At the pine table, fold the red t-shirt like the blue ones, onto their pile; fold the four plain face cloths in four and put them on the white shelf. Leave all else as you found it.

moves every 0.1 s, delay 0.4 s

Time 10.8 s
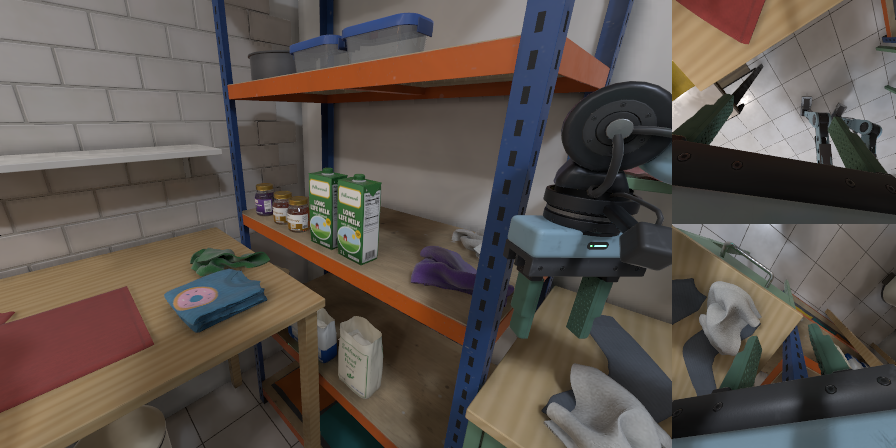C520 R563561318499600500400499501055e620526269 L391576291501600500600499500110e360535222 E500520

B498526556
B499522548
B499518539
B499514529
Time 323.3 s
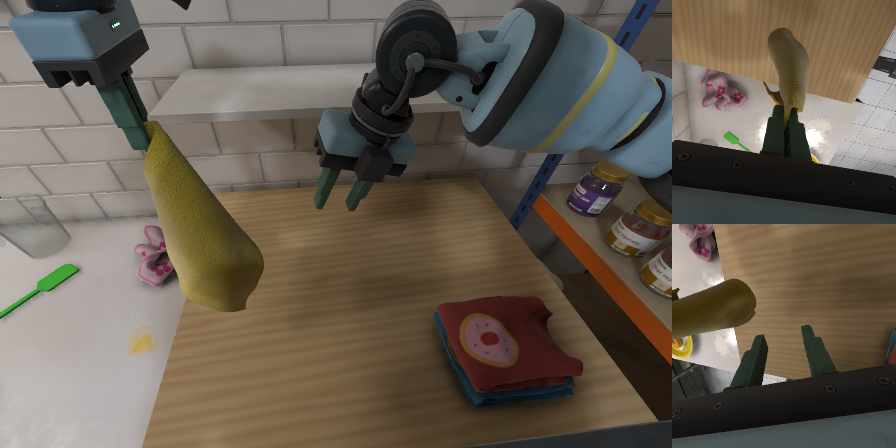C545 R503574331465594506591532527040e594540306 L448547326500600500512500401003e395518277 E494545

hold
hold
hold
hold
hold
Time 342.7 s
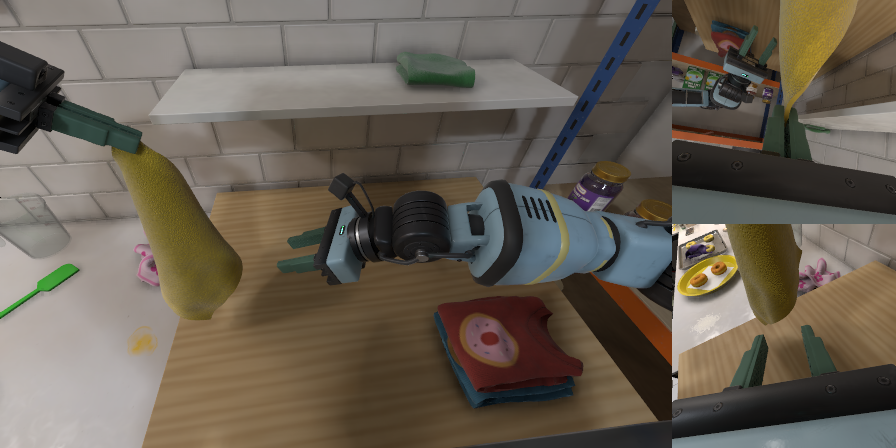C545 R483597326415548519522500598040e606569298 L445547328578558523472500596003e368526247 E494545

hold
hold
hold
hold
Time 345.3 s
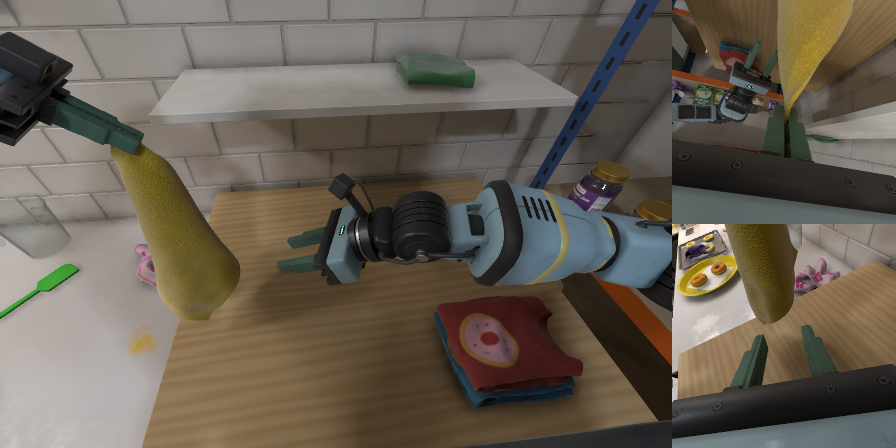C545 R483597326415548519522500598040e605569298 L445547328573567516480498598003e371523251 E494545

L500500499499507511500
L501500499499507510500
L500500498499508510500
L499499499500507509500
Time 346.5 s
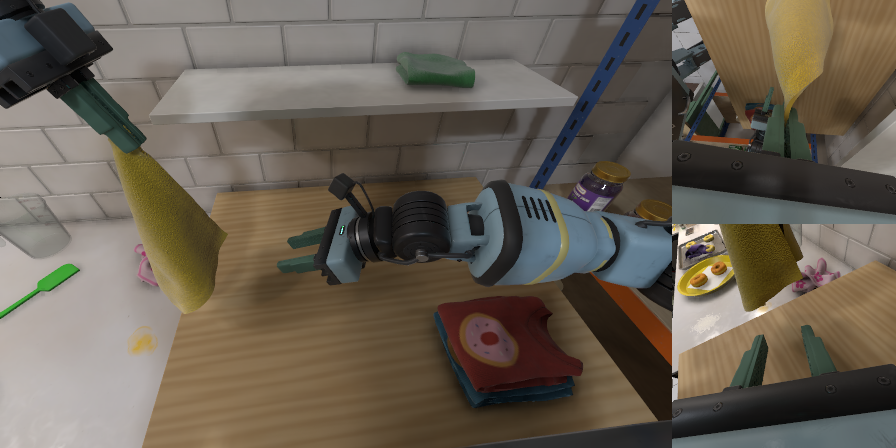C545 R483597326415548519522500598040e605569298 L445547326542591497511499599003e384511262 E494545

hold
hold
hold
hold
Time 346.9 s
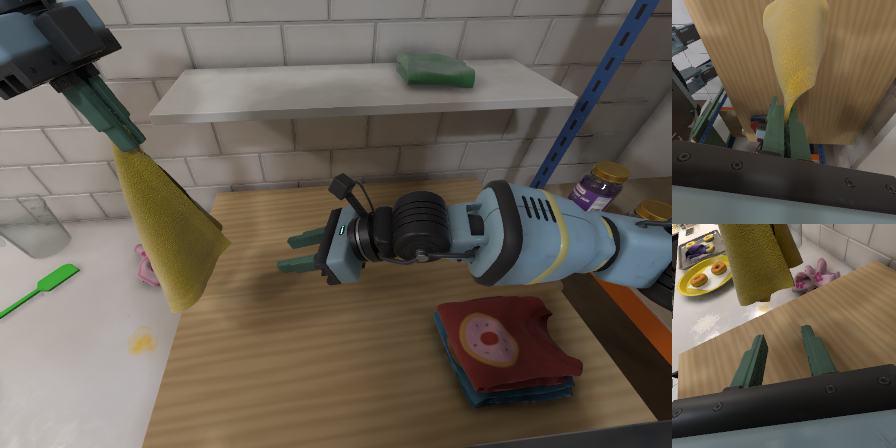C545 R483597326415548519522500598040e605569298 L445547326534594495517500599003e387509264 E494545

hold
hold
hold
hold
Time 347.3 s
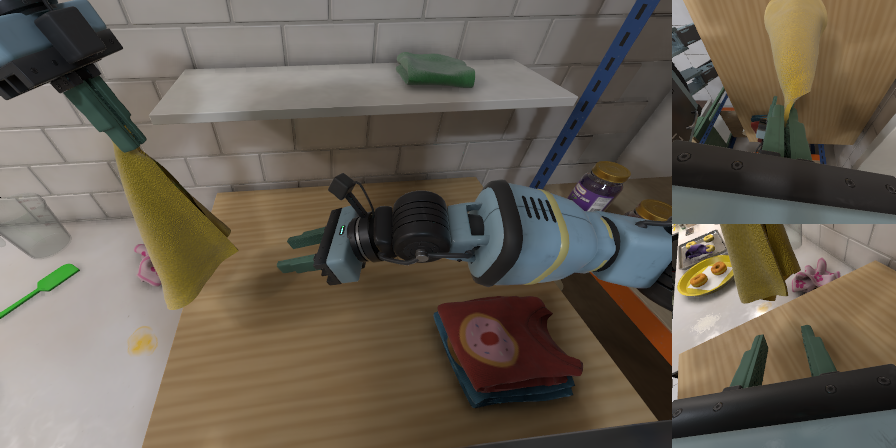C545 R483597326415548519522500598040e606569298 L445547326534594494517500599003e387509264 E494545

hold
hold
hold
hold
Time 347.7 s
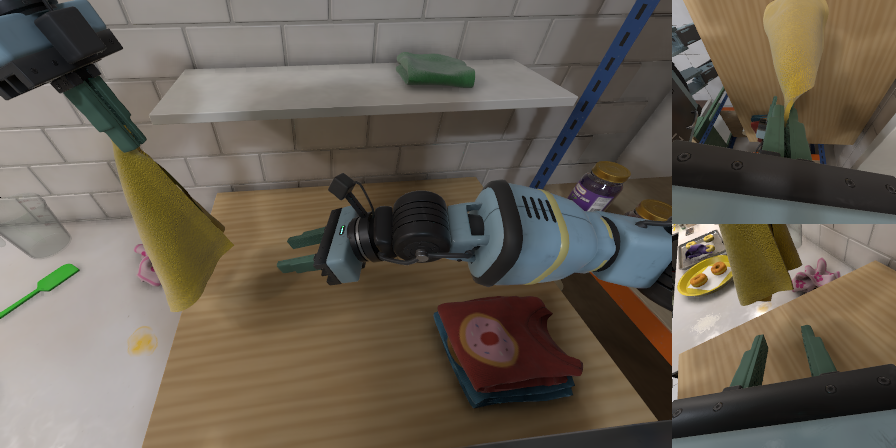C545 R483597326415548519522500598040e606569298 L445547326534594494517500599003e387509264 E494545

hold
hold
hold
hold
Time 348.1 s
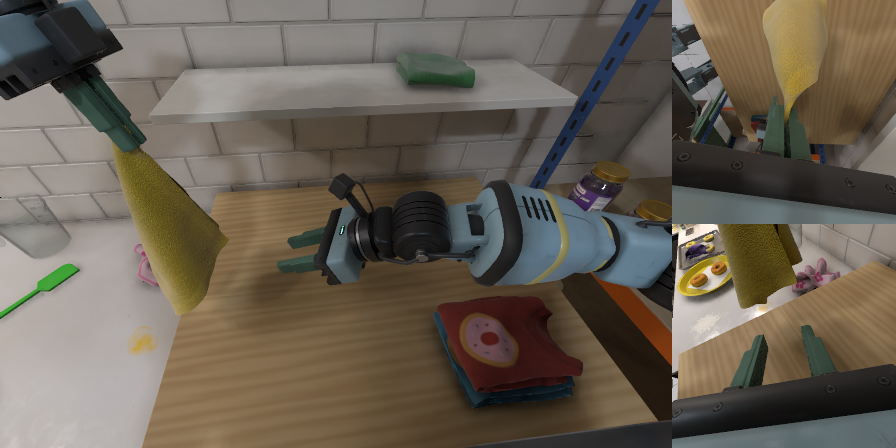C545 R483597326415548519522500598040e606569298 L445547326534594494517500599003e387509264 E494545

hold
hold
hold
hold
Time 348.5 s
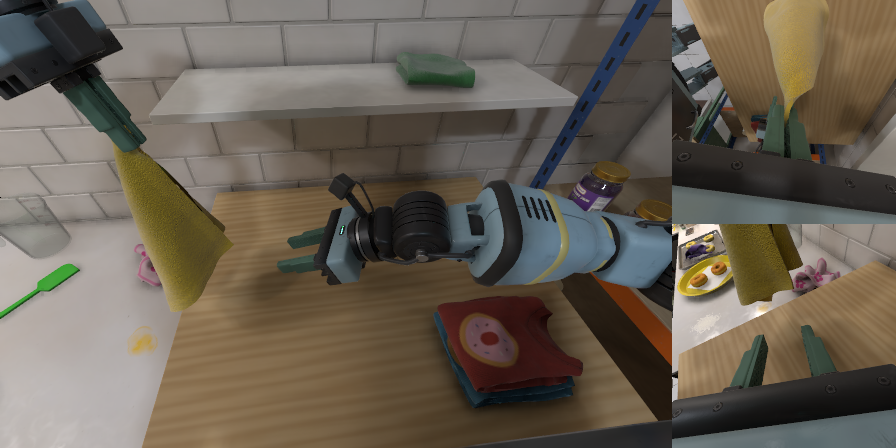C545 R483597326415548519522500598040e606569298 L445547326534594494517500599003e387509264 E494545

hold
hold
hold
hold
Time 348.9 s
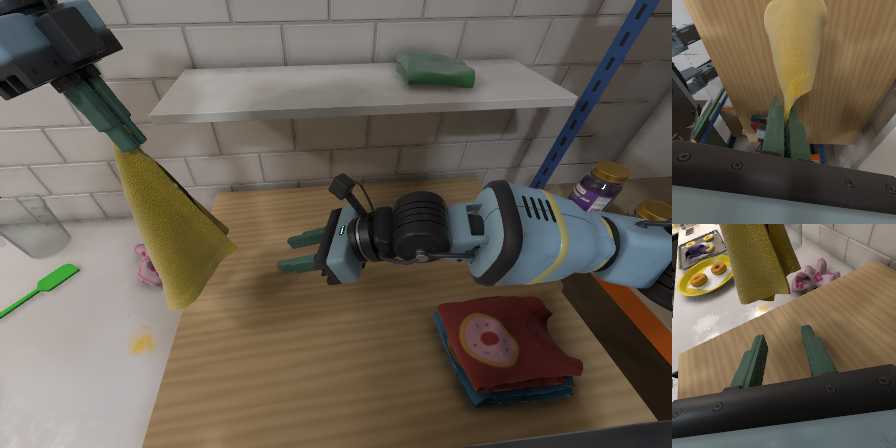C545 R483597326415548519522500598040e606569298 L445547326534594494517500599003e387509264 E494545

hold
hold
hold
hold
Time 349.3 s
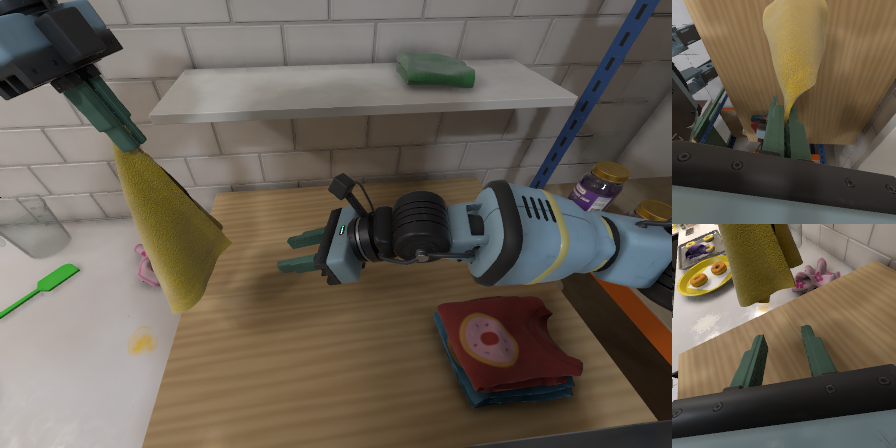C545 R483597326415548519522500598040e606569298 L445547326534594494517500599003e387509264 E494545

hold
hold
hold
hold
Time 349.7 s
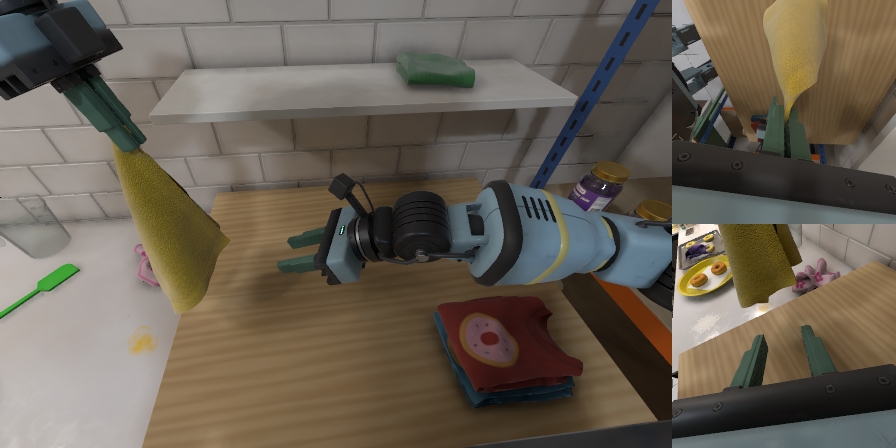C545 R483597326415548519522500598040e606569298 L445547326534594494517500599003e387509264 E494545

hold
hold
hold
hold
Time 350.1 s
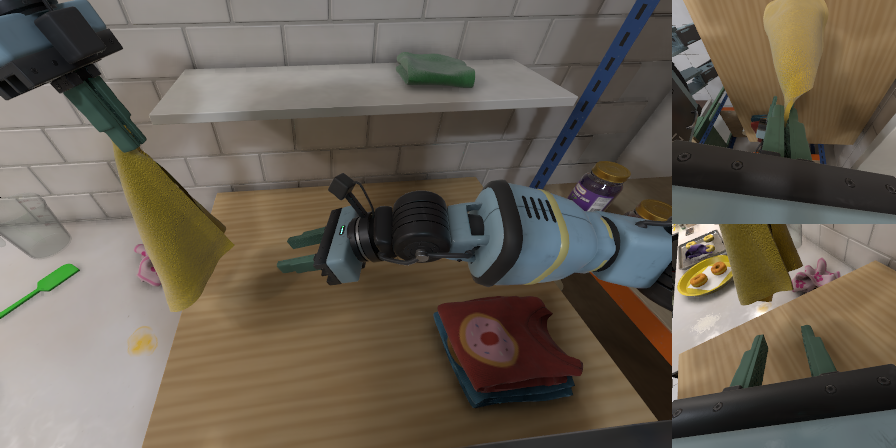C545 R483597326415548519522500598040e606569298 L445547326534594494517500599003e387509264 E494545

hold
hold
hold
hold
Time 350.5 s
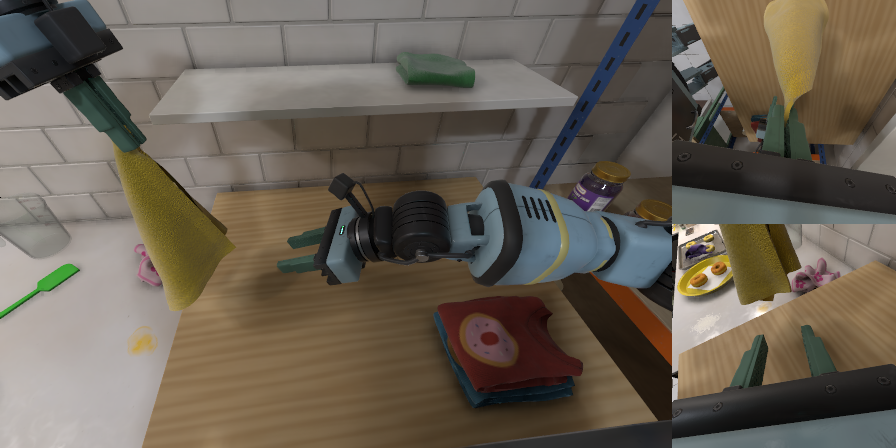C545 R483597326415548519522500598040e606569298 L445547326534594494517500599003e387509264 E494545

hold
hold
hold
hold
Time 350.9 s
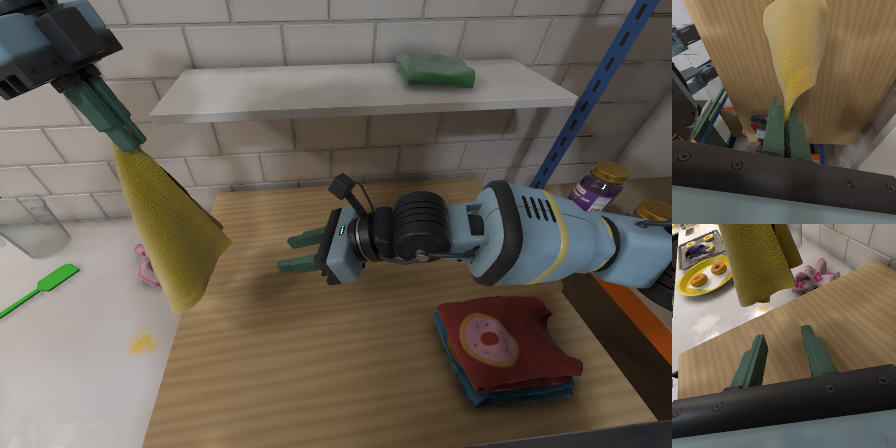C545 R483597326415548519522500598040e606569298 L445547326534594494517500599003e387509264 E494545

hold
hold
hold
hold
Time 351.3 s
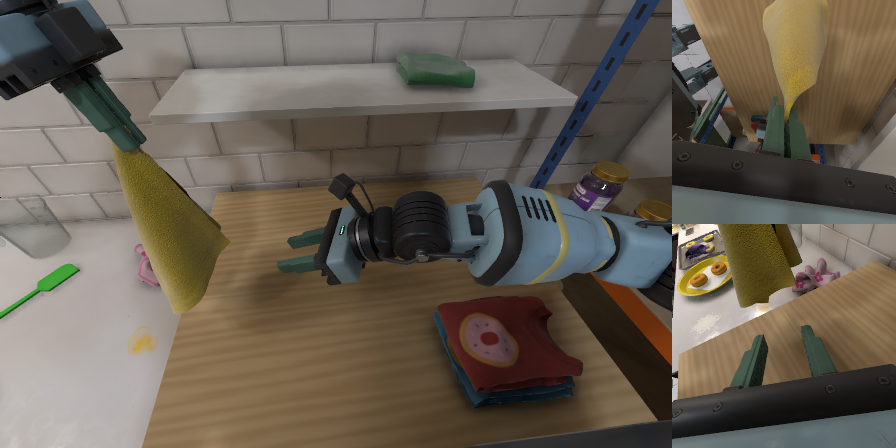C545 R483597326415548519522500598040e606569298 L445547326534594494517500599003e387509264 E494545

hold
hold
hold
R500500499500500501500 L500500500500504501500
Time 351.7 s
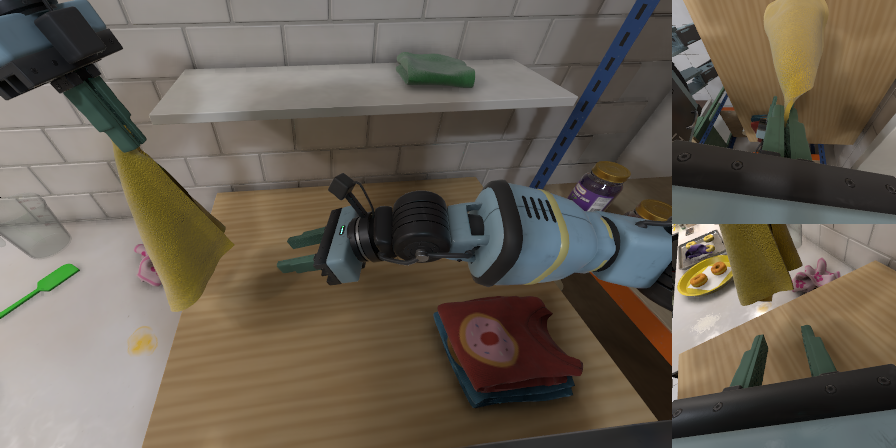C545 R483597326415548519522500598040e606569298 L445547326534594494517500599003e387509264 E494545

R499500499500499502500 L500500500500507501500
R499500499 L501500500500508500500e504498503
R499500499500500501500 L500500499500509500500
R499500499501499502500 L500500499500510500500
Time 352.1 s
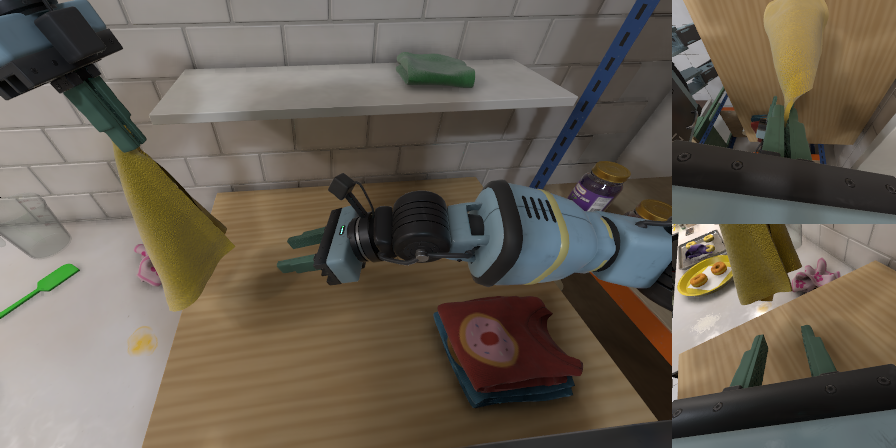C545 R483597326414548519522500598040e606569298 L445547326534594494518500598003e387509264 E494545

R499501499 L500501500500510500500
R499499499500499502500 L500499500500511501500
R498499498500499502500 L500500500500511501500
R498500499500499502500 L501500500500512500500
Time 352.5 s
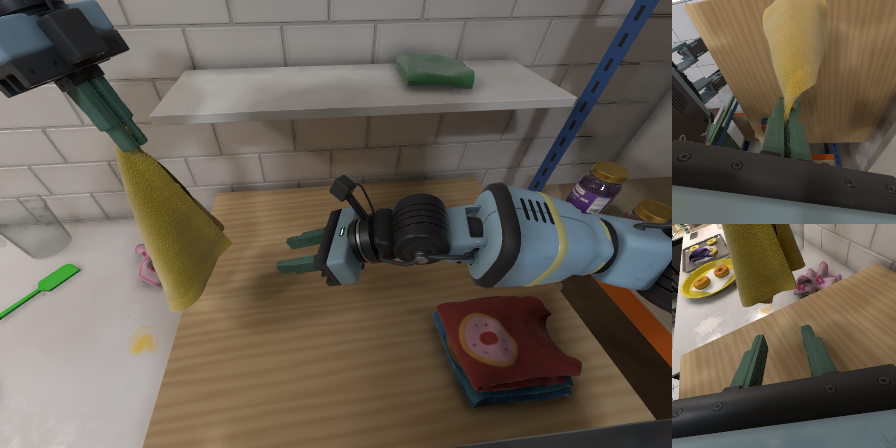C545 R483597326413546519521500598040e606570298 L445547326533594490530499595003e388509266 E494545

R498499499501499503500 L501500500500513500500
R499499499501499503500 L500500500500513501500
R499500499500499502500 L500500500500513501500
R498500499500499502500 L500499500500513500500
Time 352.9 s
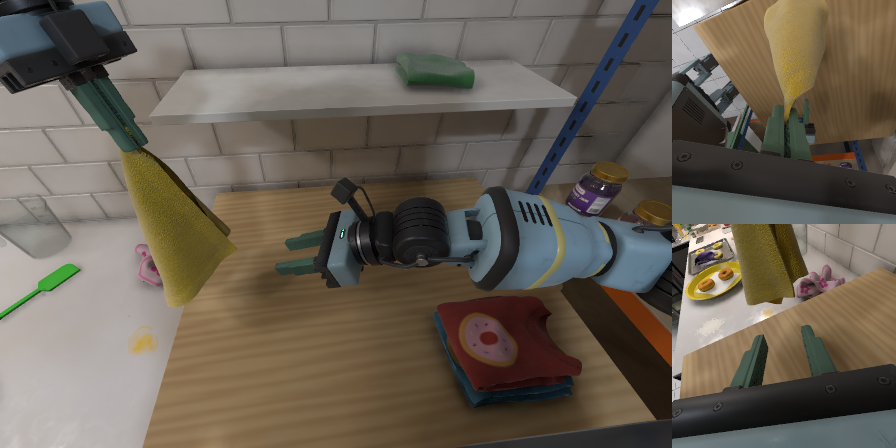C545 R482597325412543517519500598040e606570298 L445547326530594485545500589003e390510268 E494545

R498499498500499503500 L500500500500513500500
R499500498500499503500 L500501500500513500500e507499505
R499500498501499502500 L500500500500513501500
R499500499501499502500 L500499500500512501500
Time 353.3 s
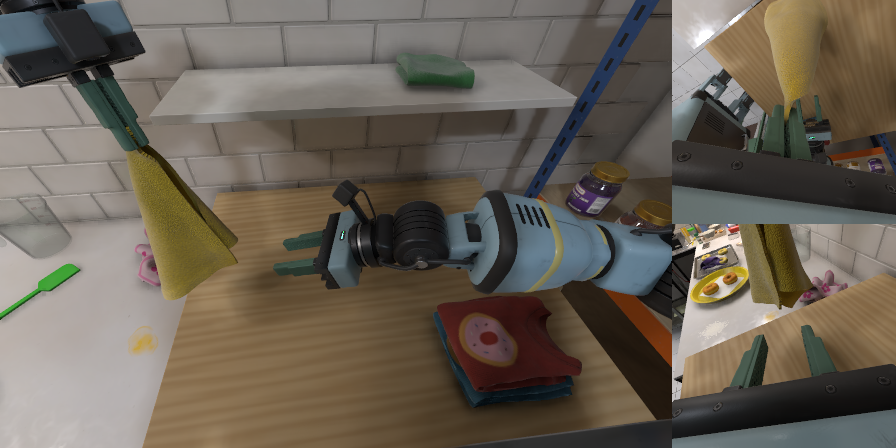C545 R482597325410540516518500598040e606571297 L446547326526594480562500579003e393511271 E494545

R498498499500499502500 L500499500500512500500
R498500499500499502500 L499501500500511500500
R498500499 L500501500500510500500
R499500499500499502500 L500500500500510500500
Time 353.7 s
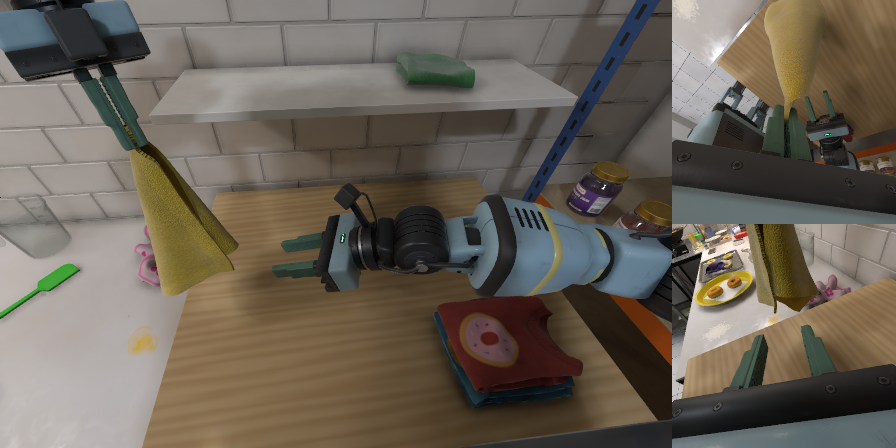C545 R481596324408536515516500599040e606572297 L446547326522594475576500566003e396511273 E494545

L500499500500509501500
R500500499501500501500 L500500500500508501500
R499500499501500502500 L500500500500508500500
L500500500500505500500
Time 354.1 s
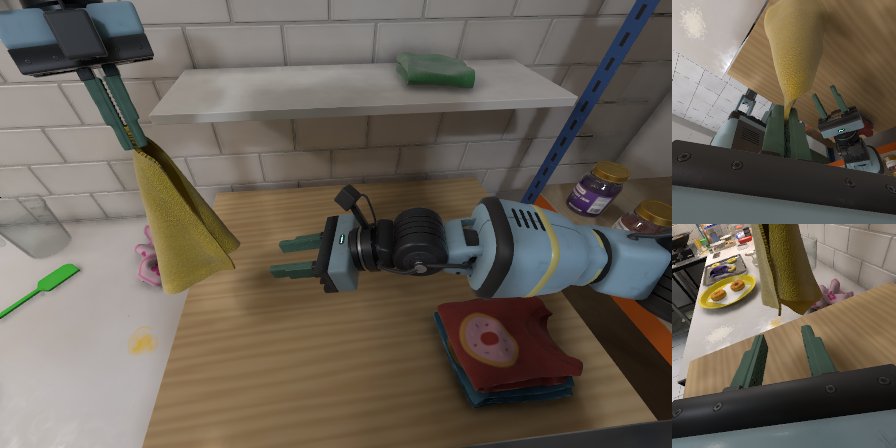C545 R480596323407534514515500599040e606572297 L446547326518594472585499553003e398511275 E494545

L500500500500502500500
hold
hold
hold
